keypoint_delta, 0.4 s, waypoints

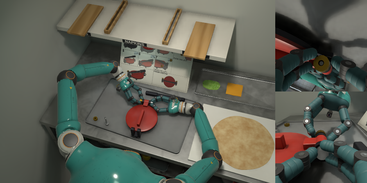R -13 1329 972, -95 10 30, 30 0 95, 6, tips 0 -13 145, 12 7 145, -12 13 146. L -90 1331 997, 57 60 -55, 48 29 82, 23, tips 0 23 145, 12 -14 145, -12 -20 146. Base. Camera 1374, -6 78 62, 100 7 0

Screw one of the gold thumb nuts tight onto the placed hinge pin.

R501501501502499505498499495t500515493i500502501m500484493 L502506508491491477500488492t500497501i500502500m500507501 B500500500
